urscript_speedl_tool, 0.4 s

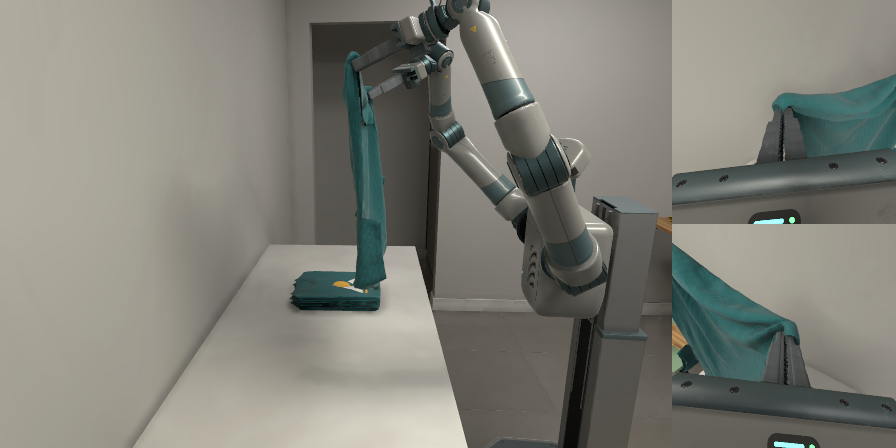R 107 15 1524, -84 44 -31, -35 0 94, 2. L 55 -56 1145, -79 38 47, 51 -1 86, 4. Base. Camera 819, 0 27 96, 100 1 0

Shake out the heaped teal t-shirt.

speedl(in_tool([-0.154, -0.041, -0.014, 0.00, 0.00, 0.00]), a=5) # right
rq_move(253) # right
speedl(in_tool([-0.154, 0.034, -0.022, 0.00, 0.00, 0.00]), a=5) # left
rq_move(255) # left
set_base([0.000, 0.000, 0.000])
